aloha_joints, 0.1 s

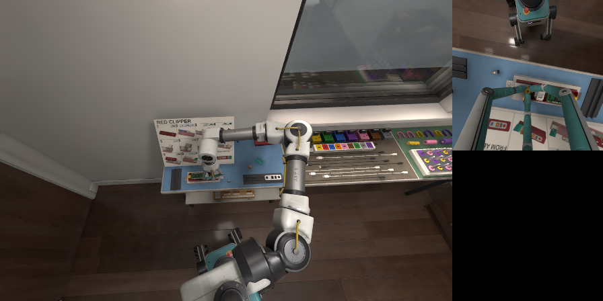R joints 104 40 -110 106 -87 75 -167, 480 -105 59, 1 0 -100, 63 78 1, 9, tips 0 -10 199, 9 6 199, -9 5 199. Torso joints 309. Base. Head -22 60. Camera 98 -32 1015, 46 -19 -87, -38 -92 0
[1.821, 0.698, -1.918, 1.846, -1.512, 1.308, -2.914, 0.05, 0.000, -0.010, 0.199, 0.009, 0.006, 0.199, -0.009, 0.005, 0.199, 0.309, 0.000, 0.000, 0.000, -0.392, 1.049]

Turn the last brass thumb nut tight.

[1.819, 0.698, -1.919, 1.844, -1.513, 1.306, -2.913, 0.00, 0.000, 0.000, 0.196, -0.004, -0.003, 0.194, 0.003, -0.002, 0.194, 0.309, 0.000, 0.000, 0.000, -0.392, 1.049]
